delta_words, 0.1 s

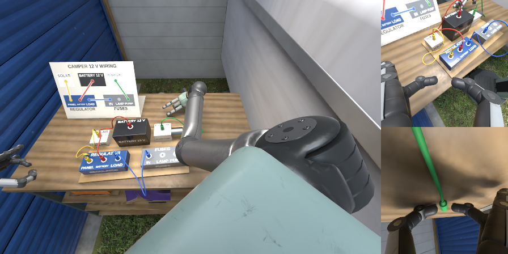R -71 673 691, -49 80 34, -73 -17 -66, 24, tips 0 -22 129, 23 101 131, 0 20 131, -23 102 129. L -534 501 213, 43 69 58, 79 2 -61, 24, tips 0 22 129, 23 -99 133, 0 -20 131, -23 -103 129. Base. Head -41 52. Camera 681, 0 79 61, 100 0 0

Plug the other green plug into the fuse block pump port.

R down 7 close 1t500500500i500503497m500500500r500500500 L right 0 open 1t500500500i500496496m500500500r500500500 B500500500
